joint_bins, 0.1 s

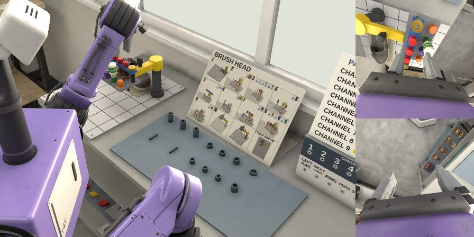R joints 150 52 57 121 -18 -108 93, 379 -189 334, 0 0 -100, 0 100 0, 94. L joints 146 20 -89 89 50 -80 66, 144 715 309, -15 9 -99, -63 -78 2, 43. Torso joints 751. Base. Camera 398 -591 1001, -3 79 -61, 100 3 0

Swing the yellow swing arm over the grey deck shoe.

128 128 128 128 128 128 128 255 115 133 133 113 127 124 148 118 128 128 128 128
